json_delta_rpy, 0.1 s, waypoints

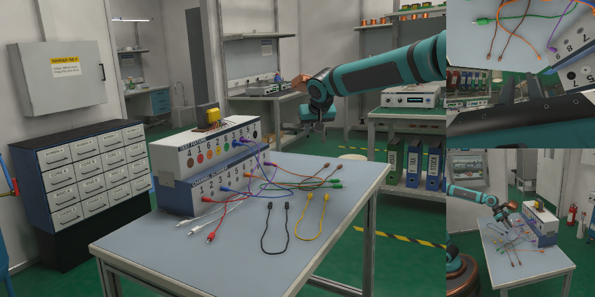R 587 -262 194, 48 -45 -76, 69 72 1, 24. Camera -41 804 481, 68 -68 -26, -72 -69 -9

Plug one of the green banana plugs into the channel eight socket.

{"arm": {"position": {"x": -43.9, "y": -0.6, "z": 9.4}, "rotation": {"roll": 1.5, "pitch": 2.5, "yaw": -21.5}}}
